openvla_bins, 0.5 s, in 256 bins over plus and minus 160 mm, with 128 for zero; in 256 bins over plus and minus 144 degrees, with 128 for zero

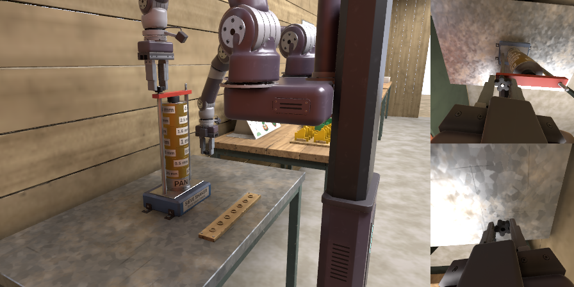R -37 37 1451, 2 97 24, -91 -9 41, 33. L -166 -167 911, 1 97 24, 60 -20 78, 33. Base. Camera 1210, -2 -97 -24

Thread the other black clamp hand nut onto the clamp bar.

138 76 51 128 112 124 61 128 128 128 129 179 141 60 128 128 128
